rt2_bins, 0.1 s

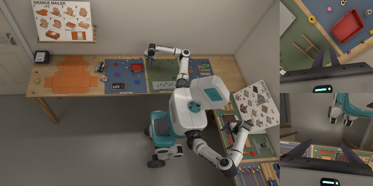R 303 -217 1064, 0 0 -100, 0 100 0, 128. L -142 654 869, 6 11 -99, -86 52 0, 25. Base. Camera -496 -582 2394, 13 50 -86, 99 -8 10

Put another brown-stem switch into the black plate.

0 128 128 128 128 128 128 0 128 125 121 129 127 121 205 128 128 128
